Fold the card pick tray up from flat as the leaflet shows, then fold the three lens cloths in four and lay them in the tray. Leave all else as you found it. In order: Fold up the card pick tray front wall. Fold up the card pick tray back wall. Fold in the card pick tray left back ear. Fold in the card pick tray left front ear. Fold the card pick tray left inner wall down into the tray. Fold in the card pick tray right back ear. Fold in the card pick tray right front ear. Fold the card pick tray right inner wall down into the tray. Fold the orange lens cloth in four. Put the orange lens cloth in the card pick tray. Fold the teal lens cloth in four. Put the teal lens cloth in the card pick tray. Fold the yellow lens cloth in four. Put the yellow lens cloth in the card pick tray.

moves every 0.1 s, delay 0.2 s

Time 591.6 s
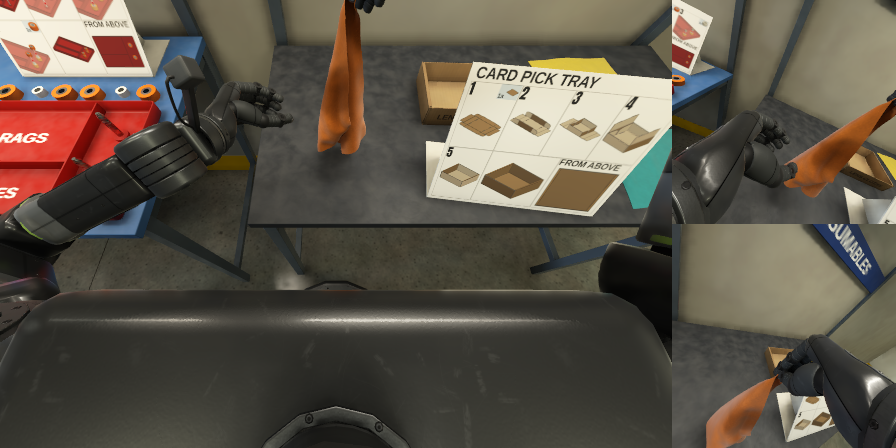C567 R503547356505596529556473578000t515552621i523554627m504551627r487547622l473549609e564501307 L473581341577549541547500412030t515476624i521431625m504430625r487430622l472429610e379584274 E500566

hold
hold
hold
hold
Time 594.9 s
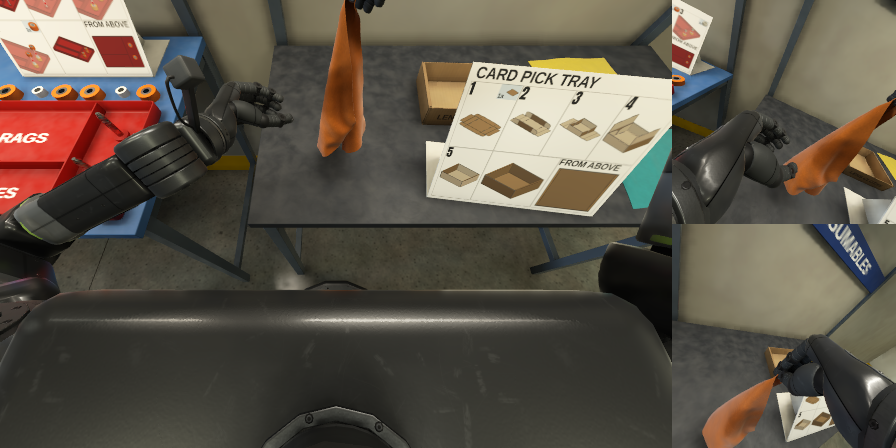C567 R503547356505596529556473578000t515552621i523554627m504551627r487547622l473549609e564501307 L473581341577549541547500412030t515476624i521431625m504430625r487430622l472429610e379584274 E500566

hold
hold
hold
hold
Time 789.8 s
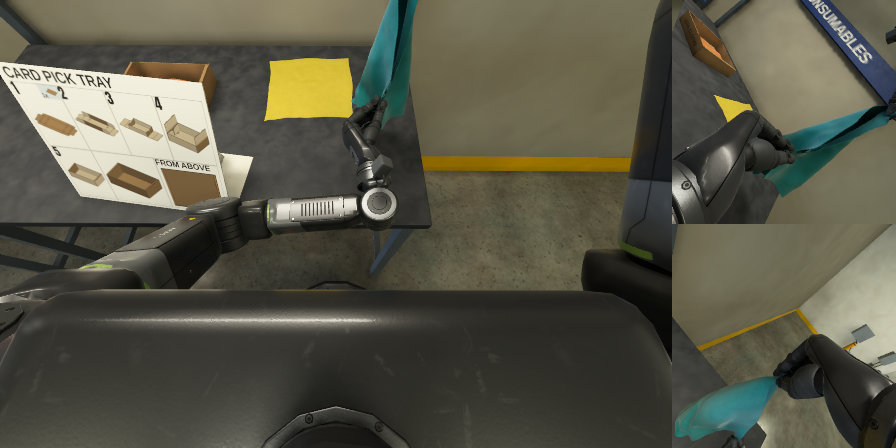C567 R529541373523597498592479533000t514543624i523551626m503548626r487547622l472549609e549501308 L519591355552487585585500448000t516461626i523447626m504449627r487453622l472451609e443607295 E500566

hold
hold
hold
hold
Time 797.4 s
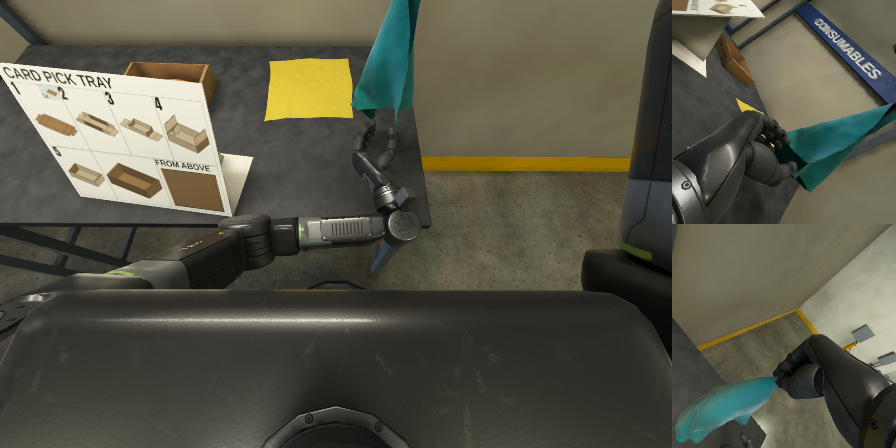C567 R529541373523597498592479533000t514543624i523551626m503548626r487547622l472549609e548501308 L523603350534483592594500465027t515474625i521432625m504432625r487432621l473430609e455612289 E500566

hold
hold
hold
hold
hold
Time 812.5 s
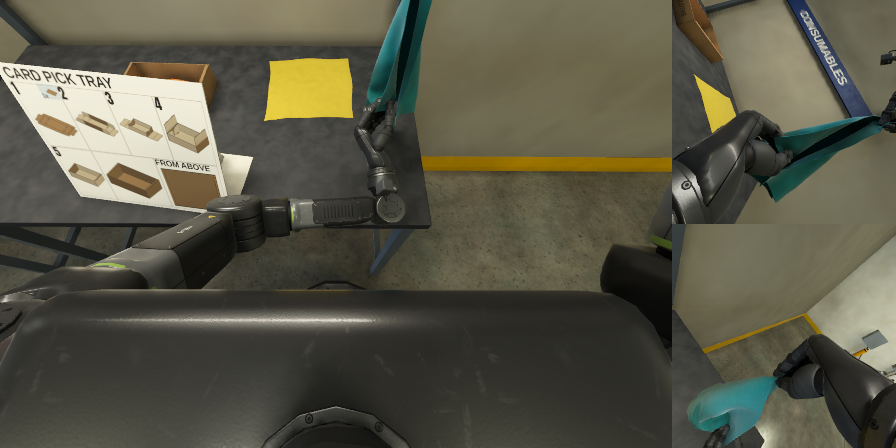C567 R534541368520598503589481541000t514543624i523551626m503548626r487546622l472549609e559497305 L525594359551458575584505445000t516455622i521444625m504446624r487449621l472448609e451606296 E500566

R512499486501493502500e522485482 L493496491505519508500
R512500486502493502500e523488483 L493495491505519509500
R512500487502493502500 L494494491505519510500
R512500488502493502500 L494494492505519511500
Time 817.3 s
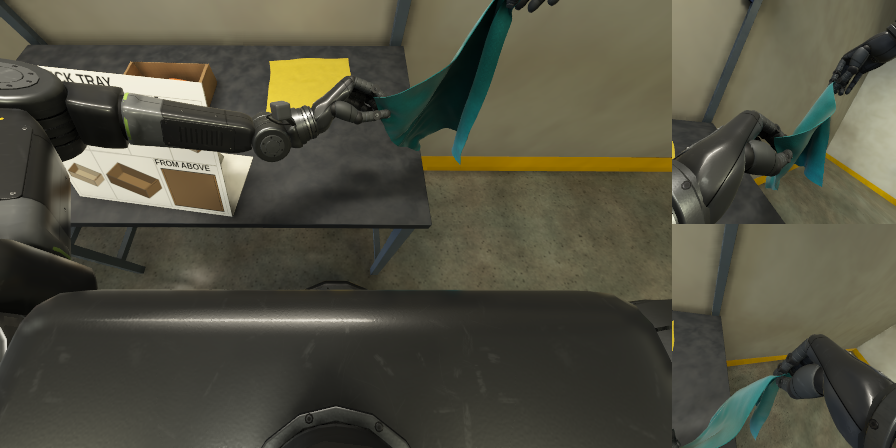C567 R558544351501598519563485576000t513543624i522550626m503548626r487546622l472549609e606497279 L521585344595526481471540413000t516455622i521444625m504446624r487449621l472448609e402556311 E500566

R512504495502492502500 L502490499505506518500
R512505496502492502500 L502490499505505519500e509462503
R511505496502493502500 L502490499505505519500e512457501
R508505496502493502500 L499489499506503520500e512453498
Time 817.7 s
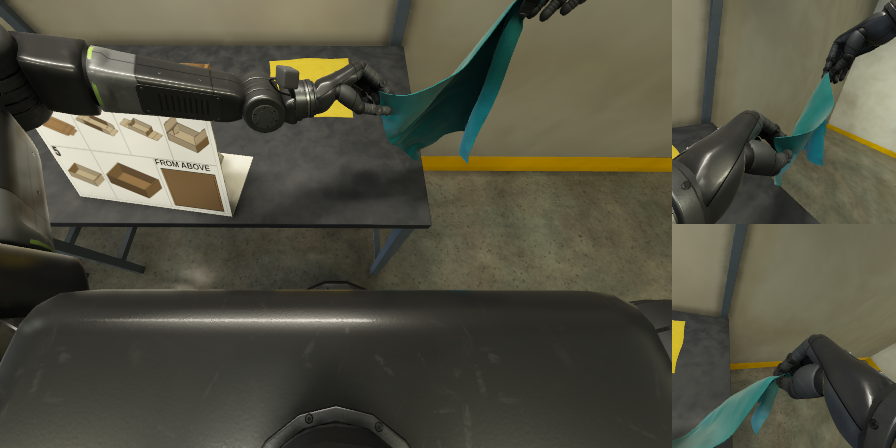C567 R562546350496598522555484582000t513543624i522550626m503548626r487546622l472549609e615503274 L521583344584548475455536418000t516455622i521444625m504446624r487449621l472448609e402543311 E500566

R503505496502493502500 L495491499506502520500e516450495
R500504498502493502500 L492489499507501520500e519445491
R499505498502493502500 L492490499508500520500e529436487
R500506499502493502500 L493490500509500520500e540429480
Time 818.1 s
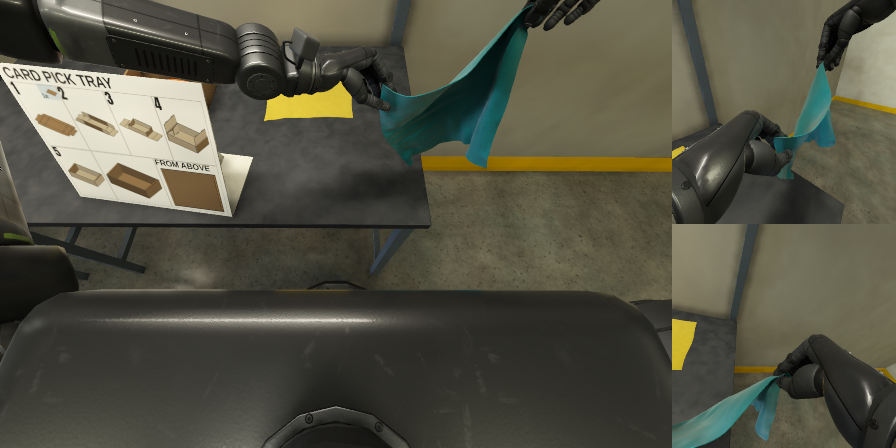C567 R565548349491597524548484586000t513543624i522550626m503548627r487546622l472549609e621510269 L520581344567570476443528423000t516455622i521444625m504446624r487449621l472448609e406526311 E500566

R500506499502492502500 L494490500509501521500e553426473
R500506501502493503500 L494490502509501521500e560433468
R500506502502493503500 L494491504509500519500e561445466
R500504503501494502500 L494492505508500516500e548463472
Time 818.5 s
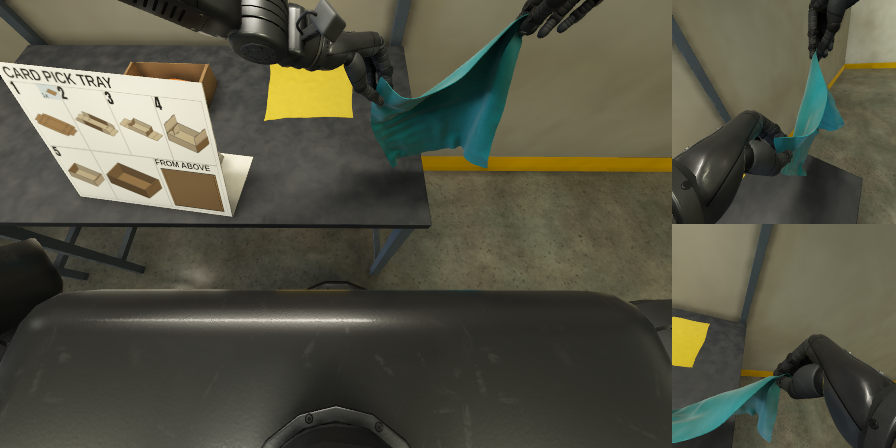C567 R565551349486596525540483590000t513543624i522550626m503548627r487546622l472549609e624515267 L517578345546588485436521426000t516455622i521444625m504446624r487449621l472448609e420501304 E500566

R499504503501495501500 L495494505507500513500e532479481
R498502504501496501500 L496495504505500511500e520488488
R498503504501496501500 L496496504504498509500e514492491
R499504505502495501500 L495494506503494503500e505494493
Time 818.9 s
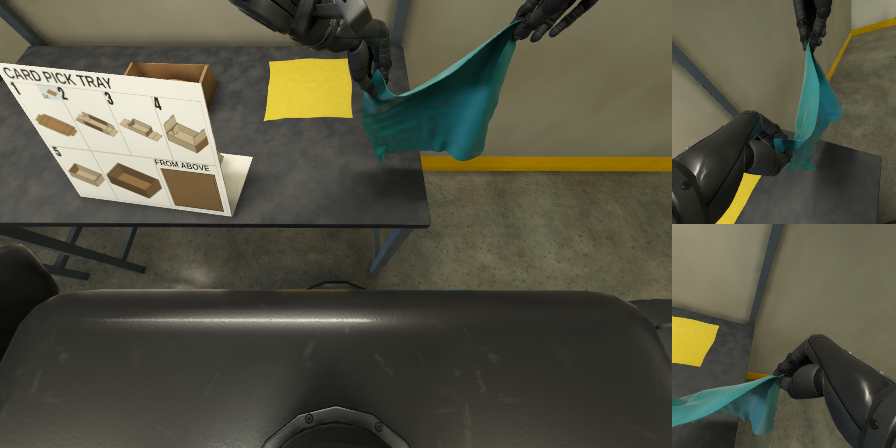C567 R565553351481595525533482593000t513543624i522550626m503548627r487546622l472549609e626519265 L514576347527596494432514428000t516455622i521444625m504446624r487449621l472448609e438485294 E500566

R500506505502494502500 L494493507502489497500
R500507506502493502500 L492492508501486494500
R499506506502493502500 L492492508500485494500
R499506504502493502500 L493492506500485494500
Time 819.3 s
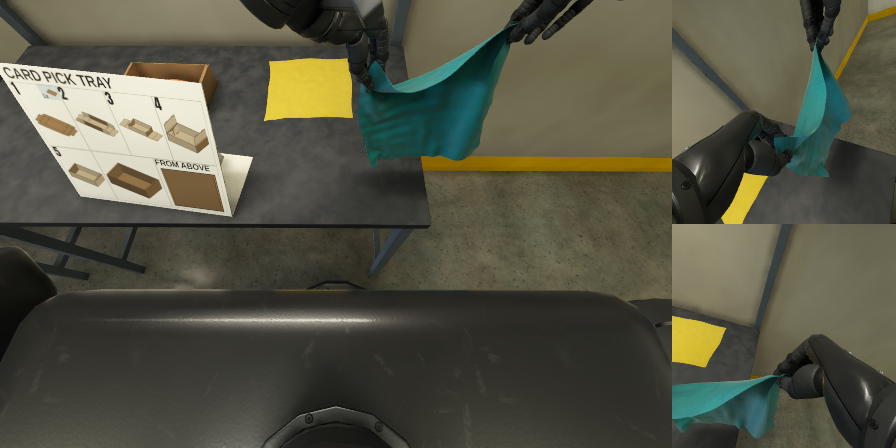C567 R565556353478594525527481594000t513543624i522550626m503548627r487546622l472549609e627521265 L512574350524597500439515422000t516455622i521444625m504446624r487449621l472448609e440483291 E500566

R500505501502493502500 L494490503500485493500
R500505499502493502500 L495490501500485493500
R500505499502493502500 L494490501500485493500
R499505499502493503500 L495490501501485494500e485504502
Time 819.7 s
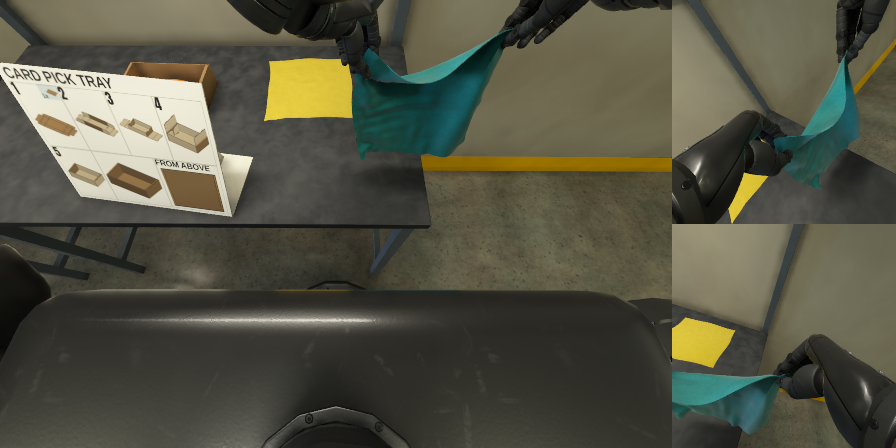C567 R565558354473593525518479596000t513543624i522550626m503549627r487546622l472549609e629525263 L511570352532595506458520412000t516455622i521444625m504446624r487449621l472448609e435483291 E500566

R499505499502493503500 L495490501501485494500e483507505
R499505499502492502500 L496490501500485494500e483509507
R499505500502492502500 L497490501500486493500e485510508
R500506500501492502500 L497490502500486493500e488511509
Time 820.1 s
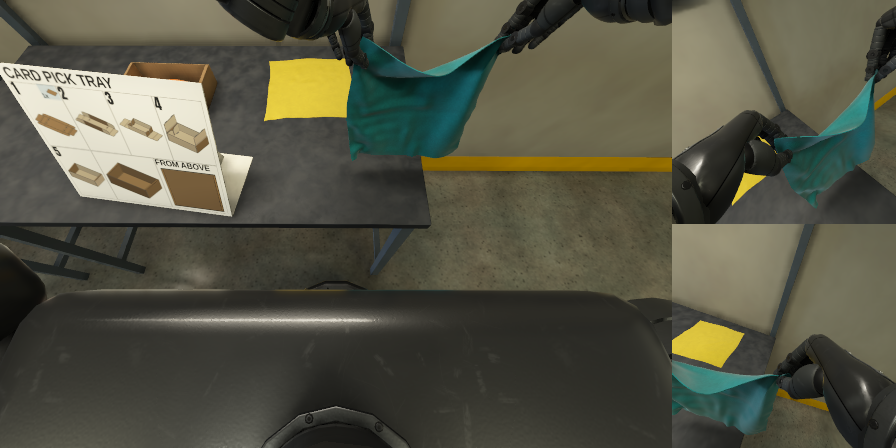C567 R565560354467591525510477597000t513543624i522550626m503549627r487546622l472549609e631530261 L509567353538592513478523405000t516455622i521444625m504446624r487449621l472448609e429485292 E500566

R500505500501494502500 L498491501500486494500e491511509
R500503499501496501500 L498494500
L499497500
hold
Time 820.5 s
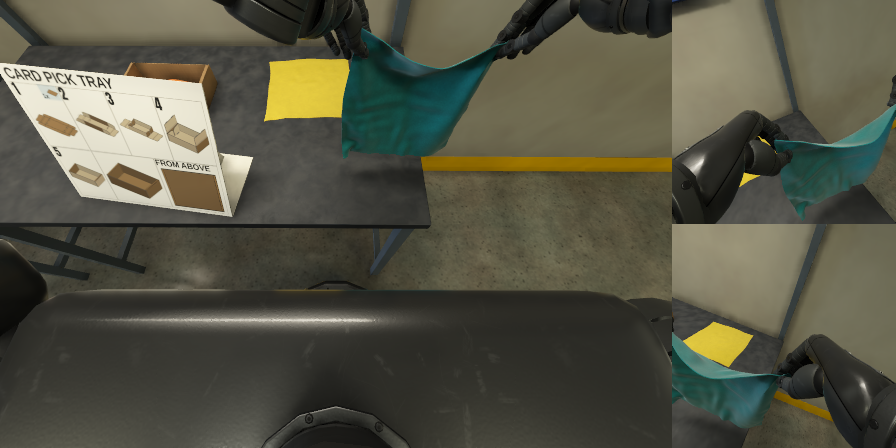C567 R565563354463590523501476597000t513543624i522550626m503549627r487546622l472549609e632532259 L509563354542588521498524403000t516455622i521444625m504446624r487449621l472448609e424489295 E500566

hold
hold
hold
R498499500
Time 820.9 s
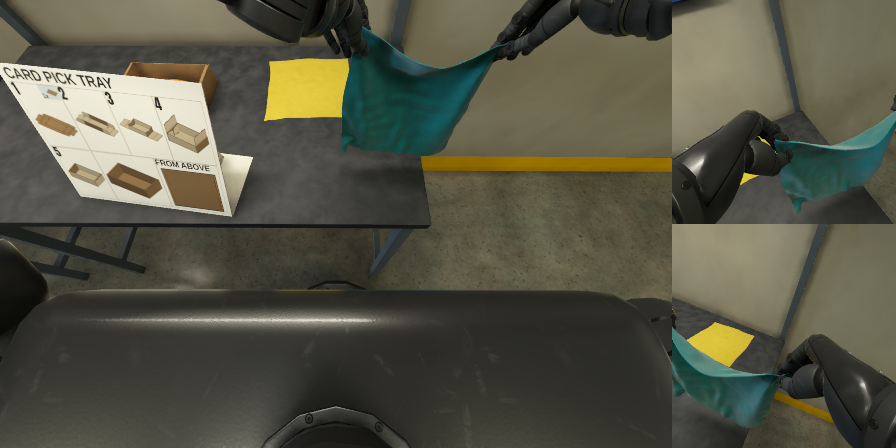C567 R565563354463590523501476597000t513543624i522550626m503549627r487546622l472549609e632533258 L509563355542588521499524403000t516455622i521444625m504446624r487449621l472448609e423489296 E500566

L498500500500499499500
R498499500
hold
hold
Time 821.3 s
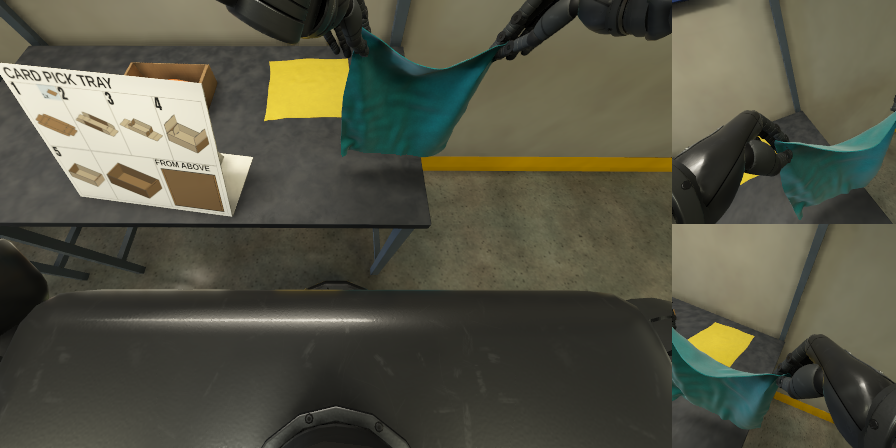C567 R565563354463590523501476597000t513543624i522550626m503549627r487546622l472549609e632533259 L509563355542588521499524403000t516455622i521444625m504446624r487449621l472448609e423489296 E500566

hold
hold
hold
hold
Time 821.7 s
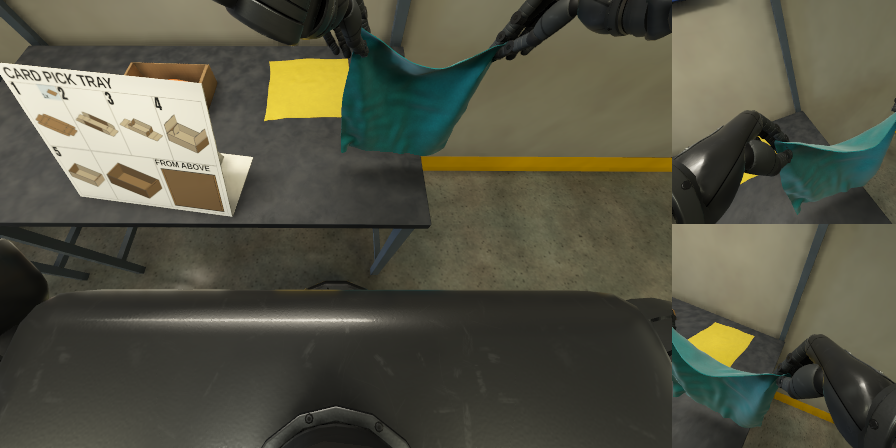C567 R565563354463590523501476597000t513543624i522550626m503549627r487546622l472549609e632533259 L509563355543588522500524403000t516455622i521444625m504446624r487449621l472448609e423490296 E500566

hold
hold
hold
hold
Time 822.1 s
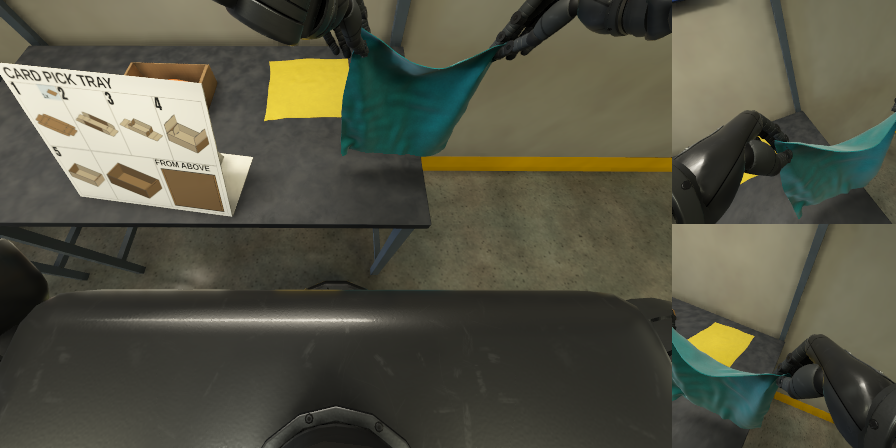C567 R565563354463590523501476597000t513543624i522550626m503549627r487546622l472549609e632533259 L509563355543588521500524403000t516455622i521444625m504446624r487449621l472448609e423490296 E500566

hold
hold
hold
R489503491498500499500 L483502491498500502500
R479507483495500498500 L468506483496500504500e471504492
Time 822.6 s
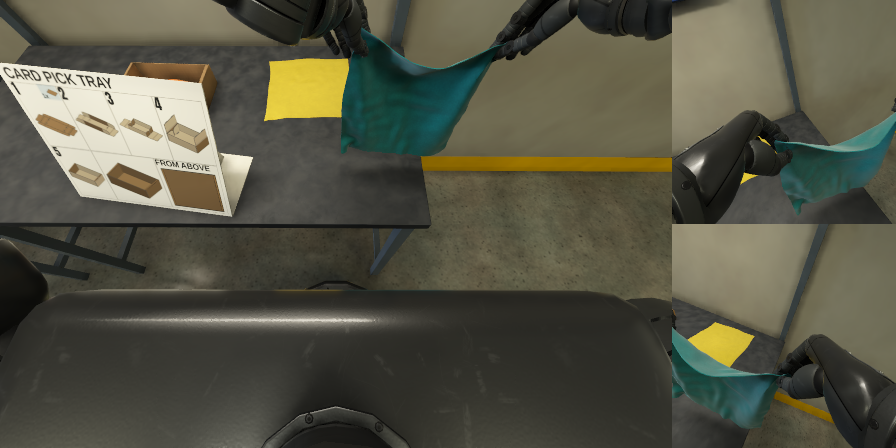C567 R565563354463590523501476597000t513543624i522550626m503549627r487546622l472549609e632533259 L509563355543588521500524403000t516455622i521444625m504446624r487449621l472448609e423490296 E500566

R471510477493500497500 L458508477494499505500e457511491
R470510477493500497500 L457508477493499505500e458513491
R470513478493500497500 L460511477493499506500e462515491
R472515478493501496500 L465513478493500506500e468512490
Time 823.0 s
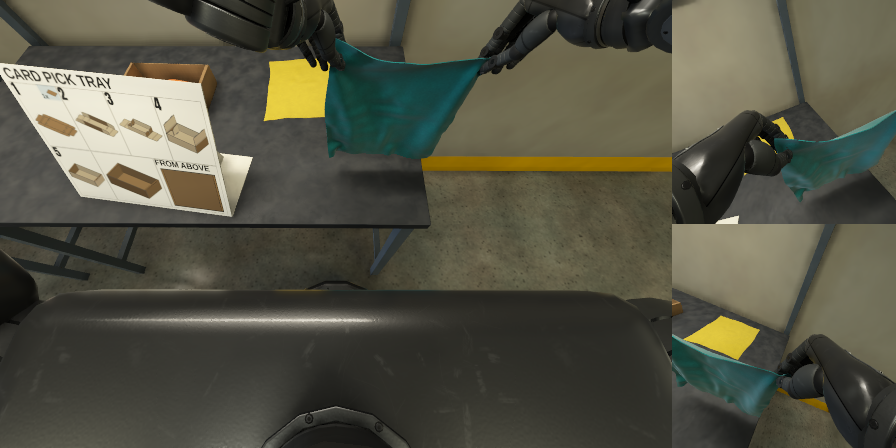C567 R557566348465592517500482598000t513543624i522550626m503549627r487546622l472549609e631531260 L497566349538591517499519402000t516455622i521444625m504446624r487449621l472448609e413491293 E500566

R474517478493501496500 L468516478493500506500e472513490
R475516479494500496500 L469515480494499505500e472516491
R483516483495500498500 L478515484495499504500e480516497
R492515488496500499500 L489516489496500502500e491512503
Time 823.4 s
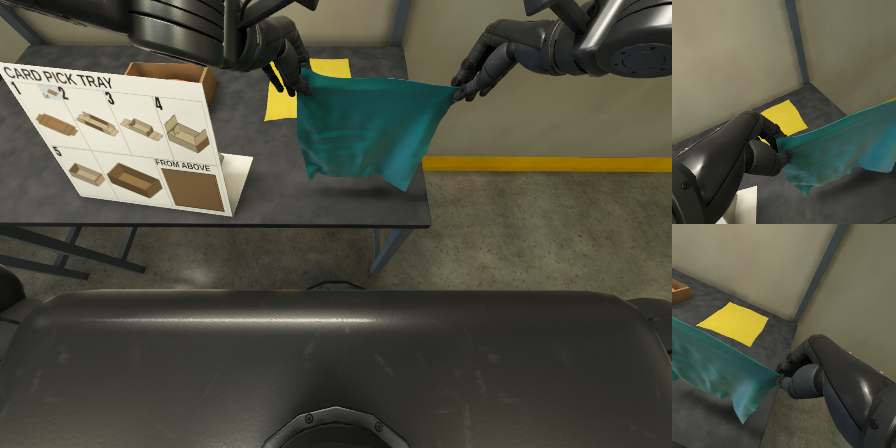C567 R547572339469595509501491600000t513543624i522550626m503549627r487546622l472549609e629526266 L484571340531595509499510400000t516455623i521444625m504446624r487449621l472448609e400496289 E500566

R499515492497500500500 L497516492497500501500
R502515495497500500500 L500516494497500500500
R502514501 L499513500
R501511507 L498511508
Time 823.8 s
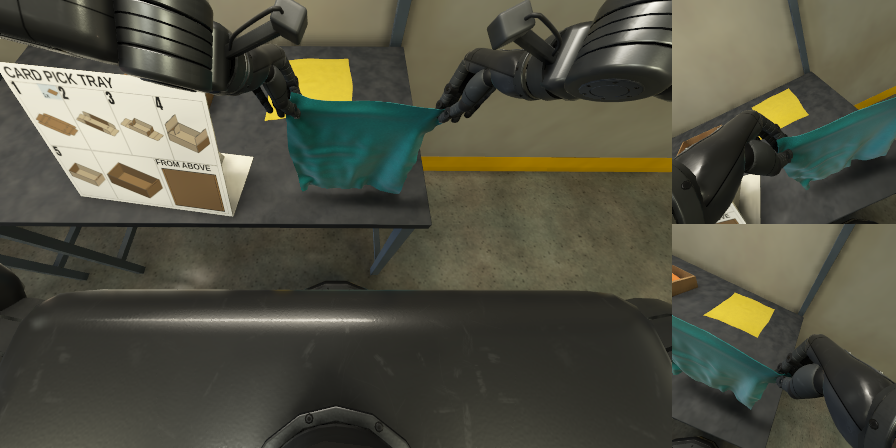C567 R544579335471596505500495600000t513543624i523550626m503549627r487546622l472549609e627525270 L480577335529596504499505400000t517455623i521444625m504446624r487449621l472448609e396501290 E500566

R501509512 L498509513
R501509514 L498510514e501512510
R501510517e497505510 L499510517e499517512
R501510520e497509512 L499510520e500517512
